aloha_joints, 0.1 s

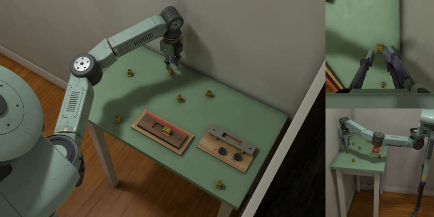R joints -42 100 81 64 85 102 -113, 849 105 65, 0 0 -100, 100 -1 0, 30. Torso joints 609. Base. Camera 104 -564 1195, 40 39 -83, 68 -73 -2
[-0.730, 1.739, 1.418, 1.110, 1.483, 1.785, -1.968, 0.25, 0.609, 0.000, 0.000, 0.000]

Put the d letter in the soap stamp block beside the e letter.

[-0.737, 1.735, 1.417, 1.125, 1.487, 1.777, -1.967, 0.25, 0.609, 0.000, 0.000, 0.000]
